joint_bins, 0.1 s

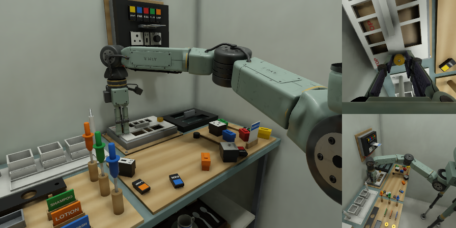R joints 23 102 -93 67 -78 92 140, 850 112 59, 0 0 -100, -99 12 0, 31. Torso joints 613. Base. Camera 174 327 343, 80 -50 -32, -54 -84 -1

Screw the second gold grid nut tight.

128 127 130 128 127 129 88 66 128 128 128 128
